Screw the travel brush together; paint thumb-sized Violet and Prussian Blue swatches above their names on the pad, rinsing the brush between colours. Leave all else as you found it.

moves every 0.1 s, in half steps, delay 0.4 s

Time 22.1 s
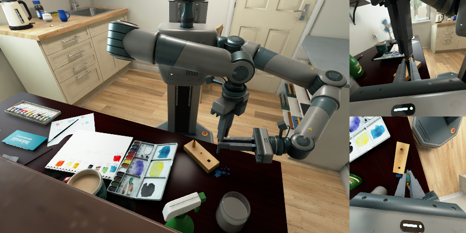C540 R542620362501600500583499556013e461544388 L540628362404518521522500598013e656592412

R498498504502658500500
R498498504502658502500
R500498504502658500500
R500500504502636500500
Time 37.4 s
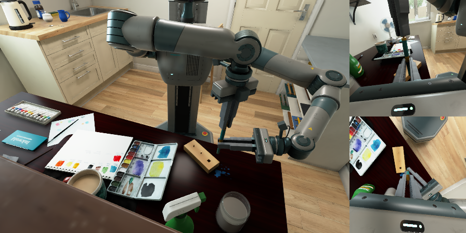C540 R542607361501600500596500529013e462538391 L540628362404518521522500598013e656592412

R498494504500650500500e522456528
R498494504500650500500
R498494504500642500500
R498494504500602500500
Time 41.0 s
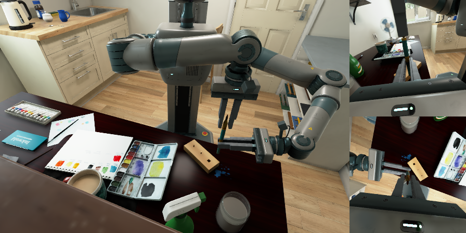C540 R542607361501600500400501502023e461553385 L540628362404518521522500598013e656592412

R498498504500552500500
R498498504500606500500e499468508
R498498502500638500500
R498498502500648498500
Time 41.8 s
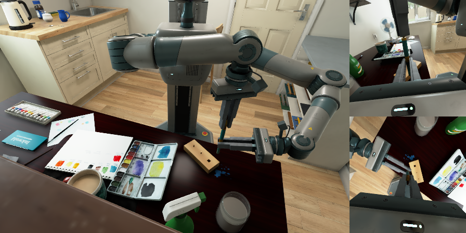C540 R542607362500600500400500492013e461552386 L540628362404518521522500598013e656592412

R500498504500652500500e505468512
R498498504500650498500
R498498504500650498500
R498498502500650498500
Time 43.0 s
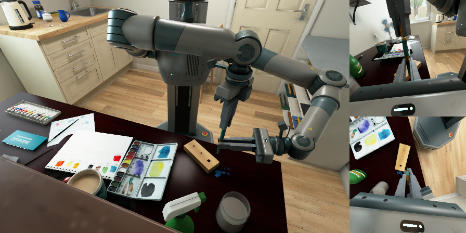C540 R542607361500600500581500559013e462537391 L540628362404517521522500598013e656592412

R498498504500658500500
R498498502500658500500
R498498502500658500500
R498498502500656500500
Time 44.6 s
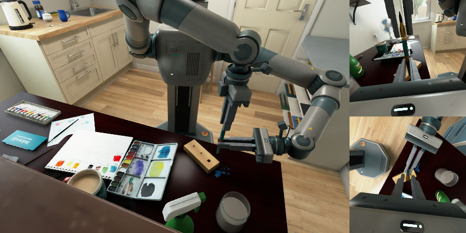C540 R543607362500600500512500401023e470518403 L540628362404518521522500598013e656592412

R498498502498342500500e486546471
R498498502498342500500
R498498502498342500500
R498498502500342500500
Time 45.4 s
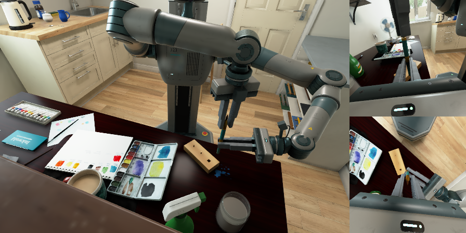C540 R542607362501600500596499529023e463532393 L540628362404518521522500598013e656592412

R498498502500348500500
R498498502500348500500e503532488
R498498502498350500500
R498498504498350500500
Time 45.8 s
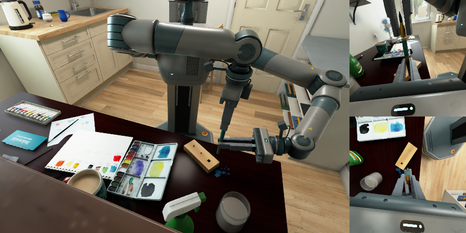C540 R542607362500600500537500593023e462540390 L540628362404518521522500598013e656592412

R498498504498350500500
R498498502500348502500
R498500502500348502500
R500500502500348502500
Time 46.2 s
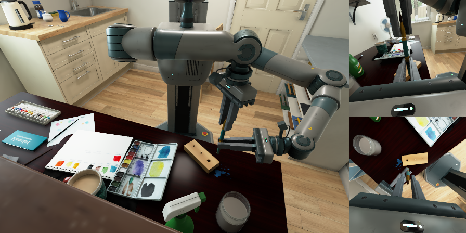C540 R542607361501600500454500589023e461545388 L540628362404518521522500598013e656592412

R500498502498350500500
R498498504498350500500
R498496502498350500500
R498498504500350502500
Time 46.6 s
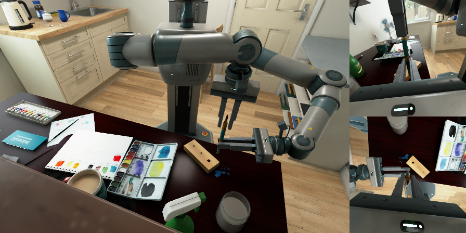C540 R542607361500600500403500523023e461550386 L540628362404518521522500598013e656592412

R498498502498366502500
R498498502500410502500
R498498502500472500485e502492502
R498498502500546500500
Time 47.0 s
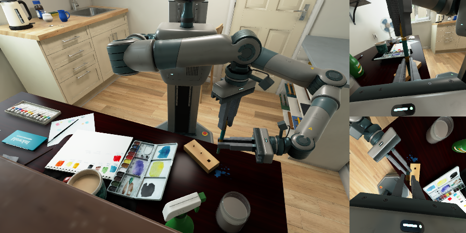C540 R542607362501600500418501442023e461554385 L540628362404518521522500598013e656592412

R498498502500602500500e499470508
R498498504500636500500
R498498502500648498495
R498498502500650498500
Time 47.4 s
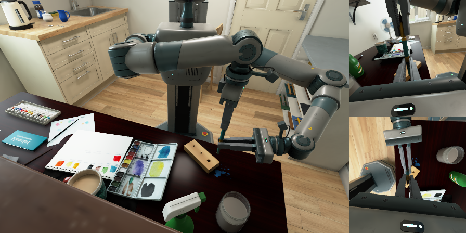C540 R542607361500600500452500412013e462556384 L540628362404518521521500598013e656592412

R498498502500650498500
R498498502500650500500
R500498502500652500500e505472510
R500498502500652500500
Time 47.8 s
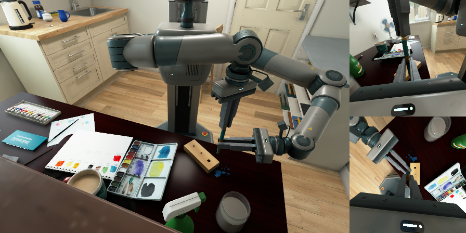C540 R542607362500600500406500467013e461551386 L540628362404518521522500598013e656592412

R498498502500652498500
R498498504500650498500
R498498504500650498500
R498498502500652500500e509466515
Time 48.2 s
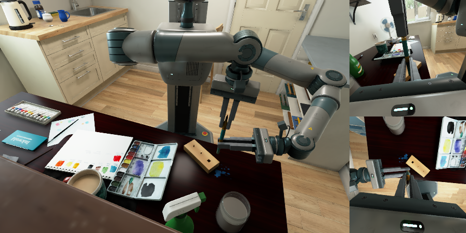C540 R542607361500600500413500549013e461547387 L540628362404518521522500598013e656592412

R498498502500654500500
R498498502500658500500
R498498502500658500500
R498498504500658500500
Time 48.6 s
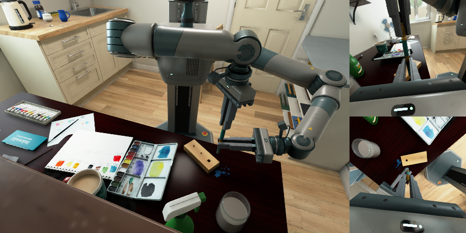C540 R542607362501600500480500598013e461542389 L540628362404518521522500598013e656592412

R498498504500658500500e516460521
R498498504500658500500
R498498504500658500500
R498500504500658500500e526456528
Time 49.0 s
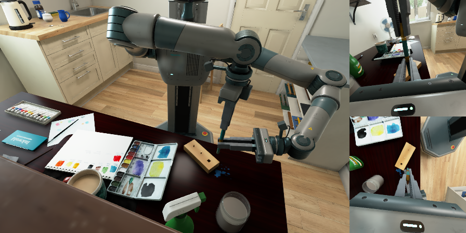C540 R542607361500600500564500577013e462536392 L540628362404518521522500598013e656592412

R498500502500658500500
R498498502500660500500
R498498502500660500500
R498498504500658500500
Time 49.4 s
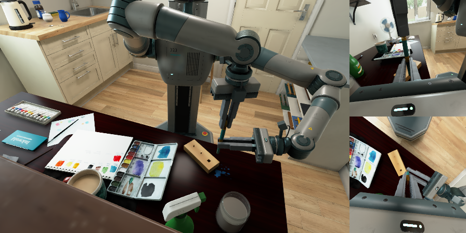C540 R542607362500600500600500499013e464529396 L540628362404518521522500598013e656592412

R498500504500656500500
R498498504500622500500
R498498502500574500500
R498498502500532500500
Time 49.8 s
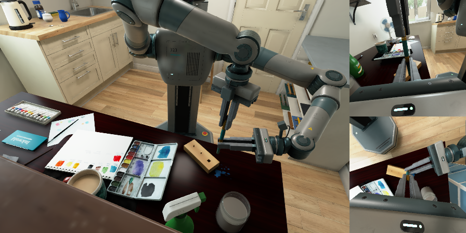C540 R542607361500600500561500421013e468521401 L540628362404518521522500598013e656592412

hold
hold
hold
R498498504500450500510
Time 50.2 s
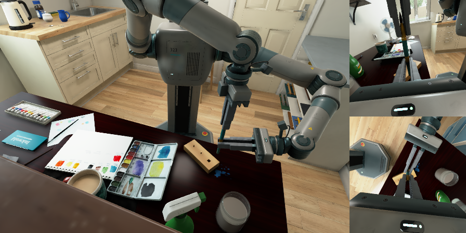C540 R542607362500600500502500400013e473515406 L540628362404518521522500598013e656592412

R498498504500400500500
R498498502500360500500
R498496500500346500500e473548462
R498496500498342500500
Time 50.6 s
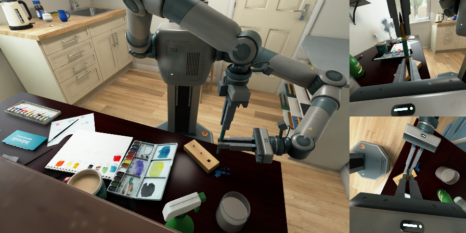C540 R542607361500600500500500400013e473514407 L540628362404518521522500598013e656592412

R500498502498342500500
R498498502498342500500
R498498502500342500500
R498498502500342500500
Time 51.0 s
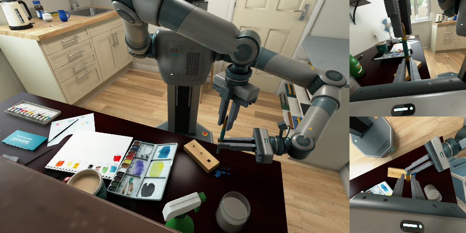C540 R542607362500600500568500427023e469520402 L540628362404518521521500598013e656592412

R498498502500342500500
R498498502498342500500
R498498502498342500500e494542479
R498498502498342500500
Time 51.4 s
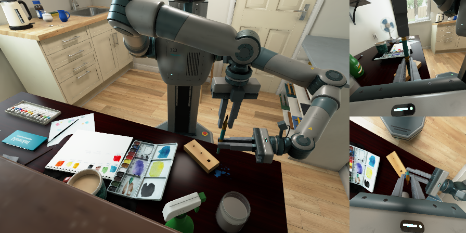C540 R542607362501600500600499508023e465527396 L540628362404518521522500598013e656592412

R498498502498342502500
R500498502500344502500
R498498502500346500500
R498500502500348500500
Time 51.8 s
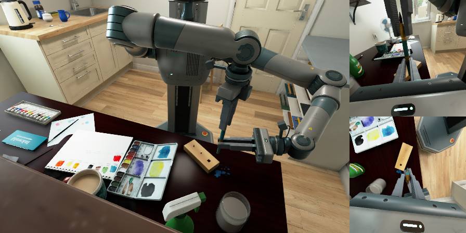C540 R542607361501600500556500583023e462535392 L540628362404518521522500598013e656592412

R498498502500350500500
R498498504498350500500
R498498504498350502500e505528490
R498498504498350502500
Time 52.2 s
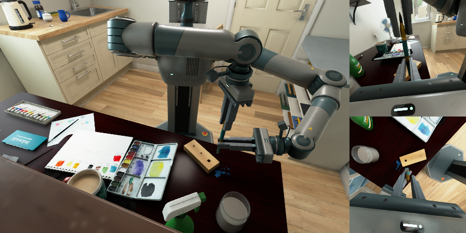C540 R542607361500600500472500596023e462541389 L540628362404518521522500598013e656592412

R498498502500350502500
R500498502500348500500
R498498502500348500500
R498498502498348500500
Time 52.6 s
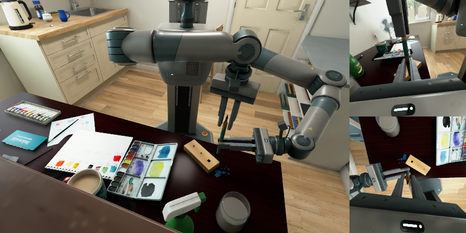C540 R542607362501600500409501542023e461547387 L540628362404518521522500598013e656592412

R498498502498350502500
R498498502498372502500
R500500504500416502500
R498498502500480500486e499480506
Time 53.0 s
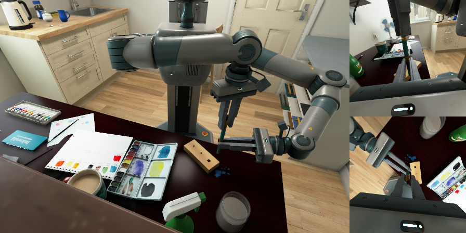C540 R542607362501600500409501459023e461552386 L540628362404518521522500598013e656592412

R498498502500552500500e499458512
R498496502500606500500
R498498504500638500500
R498498502500648498500
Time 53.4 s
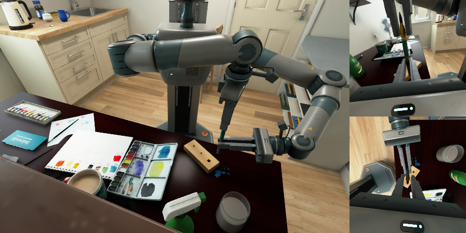C540 R542607362500600500453500412023e462555385 L540628362404518521522500598013e656592412

R498498502500650498495
R498498502500650498500e503470510
R498498504500650500500
R498496502500650500500
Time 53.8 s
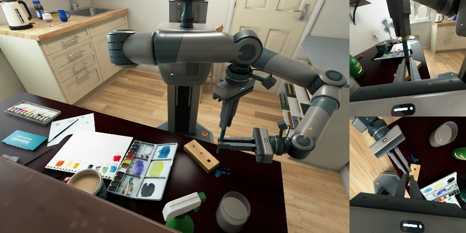C540 R542607362500600500414500450013e461549387 L540628362404518521522500598013e656592412

R498498502500646500500
R498498502500640498500
R498498502500640498500
R498496504500646498500
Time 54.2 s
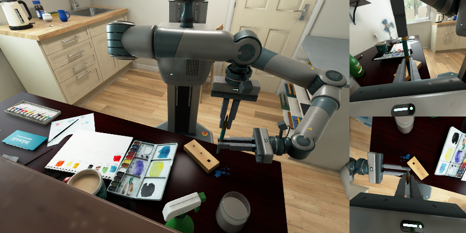C540 R542607362500600500405500532013e461544388 L540628362404518521522500598013e656592412

R498498504500652500500
R498498504500656500500
R498498502500658498500
R498498502500658498500
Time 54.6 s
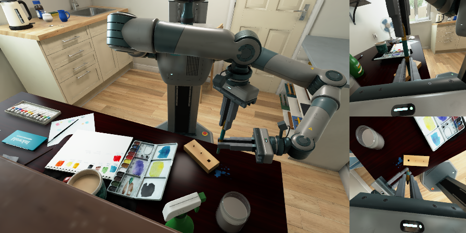C540 R542607361500600500457500590013e462539390 L540628362404518521522500598013e656592412

R498498502500658498500
R498496504500658500500e524458526
R500498504500660500500
R500498504500660500500
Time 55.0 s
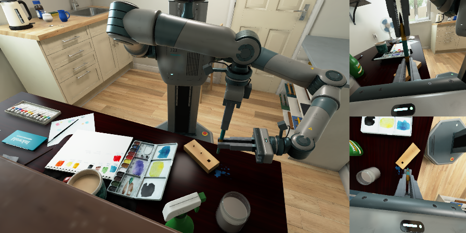C540 R542607362500600500543500590013e463533393 L540628362404518521522500598013e656592412

R498498502500658498500e531456533
R498498502500658498500
R498498502500658500500
R498498502500658500504
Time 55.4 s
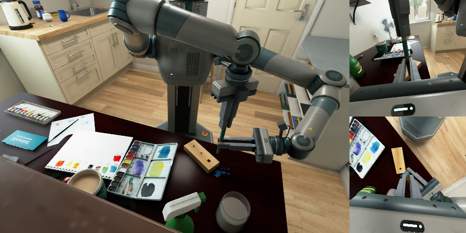C540 R542607362500600499597500523013e465526397 L540628362404518521522500598013e656592412

R498498504500628500500
R497498508500580500490 L500498502500498500500
Re506500503 L498498502
R497498508
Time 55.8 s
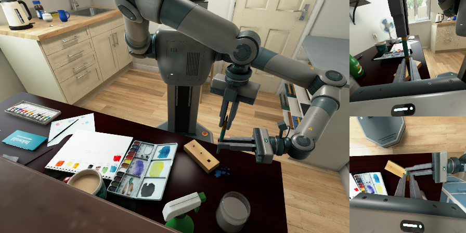C540 R542607362500600500579499438013e470518403 L540628362404518522522500598013e656592412

R499498506502534500500
R499498506502580500500
R500498502502592500500
R498498500500568500500
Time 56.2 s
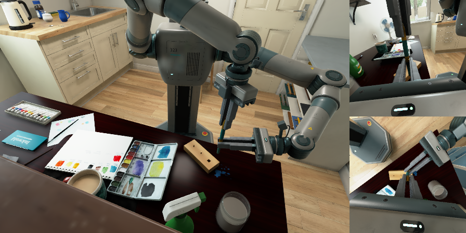C540 R542607362500600499544499410013e474514407 L540628362404518521522500598013e656592412

R496498498
hold
R496498500
R498498502500502500500
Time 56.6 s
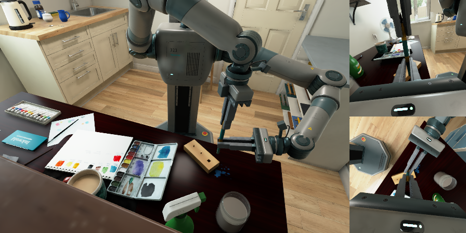C540 R543607362500600499508499400013e476512409 L540628362404518521522500598013e656592412

hold
hold
R498496504500452500510e477528468
R498496502500402500500
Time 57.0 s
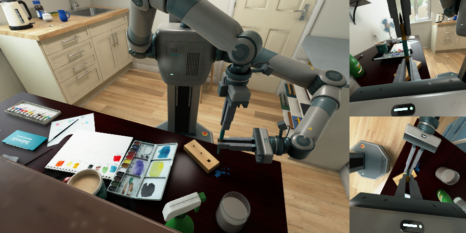C540 R542607361501600500500500400013e477512410 L540628362404518521521500598013e656592412

R496496502500362500500
R496498500498356500500
R498498502498394500500
R500498502500448500486
R498496502500528500500
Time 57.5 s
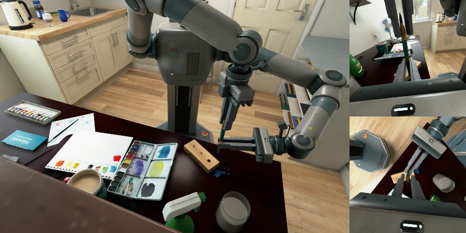C540 R543607362500600500531500405023e474514407 L540628362404518521521500598013e656592412

R498498502500584500500
R497498506500586500500
R499498510500554500493
R499498508500522500493
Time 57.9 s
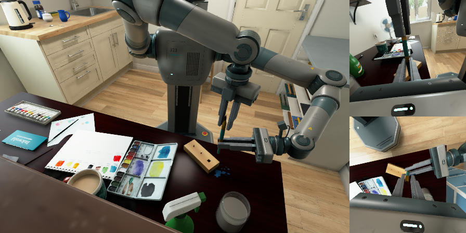C540 R542607362500600500575500434013e469520402 L540628362404518521521500598013e656592412

R499498506500514500500
R499498506500550500500
R500498504500588500500
R498498502500586500500
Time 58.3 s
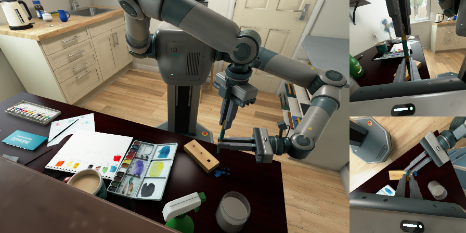C540 R542607362500600500544499410013e471516405 L540628362404518521522500598013e656592412

R496498500
R496498498502522500500
hold
hold
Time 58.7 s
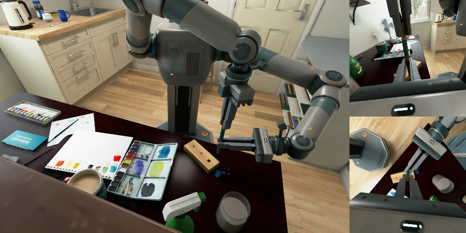C540 R543607362500600499515499401013e473514407 L540628362404518521522500598013e656592412

hold
hold
R498498504500500500532
hold
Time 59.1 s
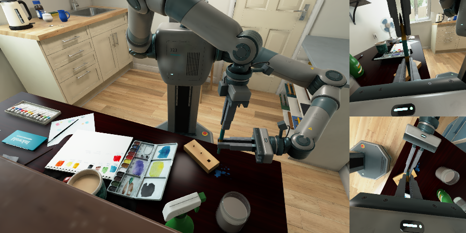C540 R542607361500600500500500400013e475513408 L540628362404518521521500598013e656592412

hold
hold
R498490502
R498474502
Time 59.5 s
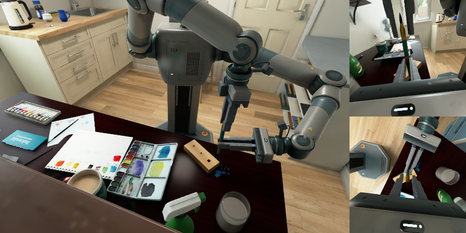C540 R542607362500600500500500400044e475513408 L540628362404518521521500598013e656592412

R498452502
R496428504
R490408503 L504496504502500500500
R476394504 L511494507506498499500
R455386506 L529490513514494495500
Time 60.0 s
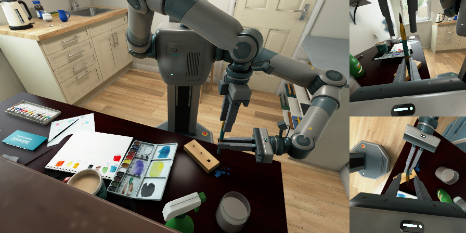C540 R542605361500600500500500400045e475513408 L540628362404518521521500598013e656592412

R433380510 L551486518525488492500
R413378513 L578480527537480489500
R400380516 L604476533549474486500
R390386515 L625470535559470485500
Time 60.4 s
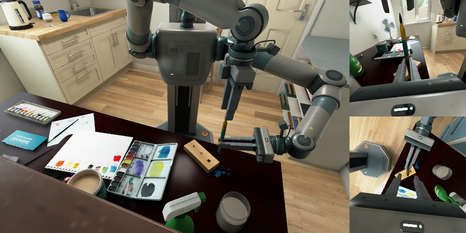C540 R540590362500600500500500400045e473509412 L541628362404517521521498598013e656592412

R382396516 L637468536567466486500
R372408517 L642464532573462488500
R362424518 L642462526577458489500
R354440518 L643460518579456491500
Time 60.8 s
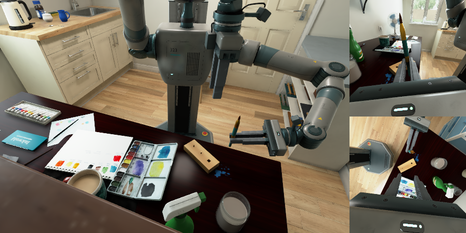C540 R527571363501600500500500400045e463501418 L554625366403520513508476597013e664588423

R350458517e394486543 L642460510581454493500
R352476518e396494541 L638458502581452497500
R362490518 L635458493582452501500
R386498516 L630458485582450505500
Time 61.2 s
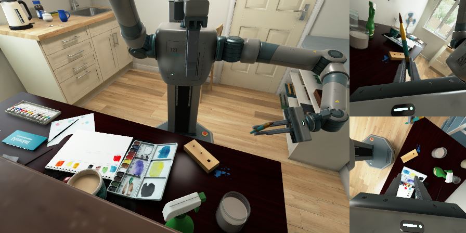C540 R506556366501600500500500400045e447495424 L578620371403524501485439578013e674583444

R417502511 L625458474582448507500
R449504508e460514503 L619458464579446511500
R474502504e478512494 L614456456577446513500
Re491508493 L607456445577444517500
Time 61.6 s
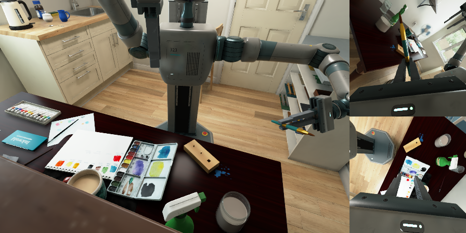C540 R483552368501600500500500400045e428493432 L601613371405529487468412536013e679582462

L600456436577444521500
L594454428574444522500
L589454419572442526500
L584454411570442528500
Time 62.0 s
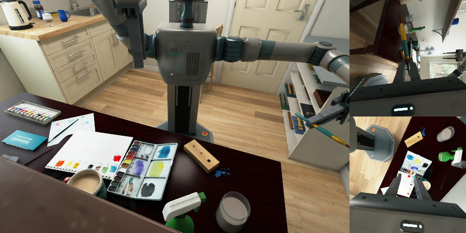C540 R474553369501600500500500400045e419495434 L621607365410533473471406484013e680582468

L577454400570440532500
L571452392567440534500
Re504502494 L566452381565438538500e479474414
L561452373563438539500
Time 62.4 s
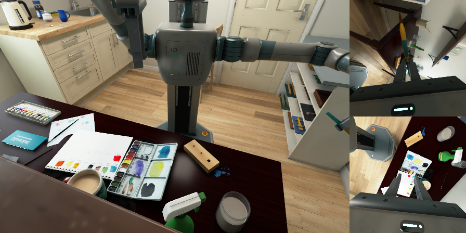C540 R474553369500600500500500400045e419495434 L637600352416536459495420440013e679581465

L556450366561438543500
L548454366555442541500
L537458373547446538500
L527466394537456531500
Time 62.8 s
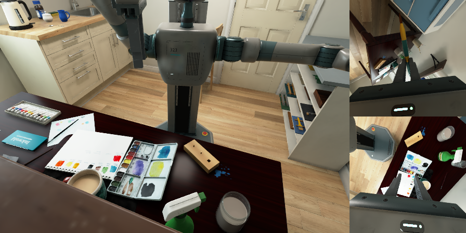C540 R474553369500600500500500400045e419495434 L649593335424538447532451419013e677578453

L517474423526466524500
L510482453517480515500
L504488476
L501492492502496502500
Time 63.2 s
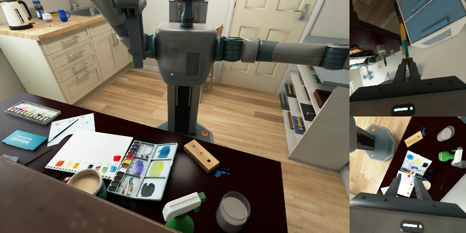C540 R474553369500600500500500400045e419495434 L657586313434540437564487425013e671572436

hold
hold
hold
hold
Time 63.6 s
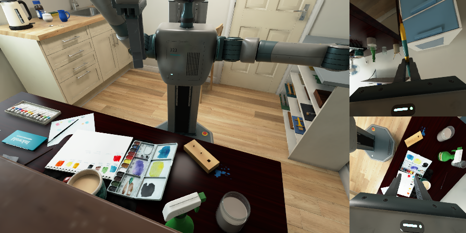C540 R474553369500600500500500400045e419495434 L660583305438541433573500432013e666569427

hold
B498498496
B493490485
B484480470
B476470454
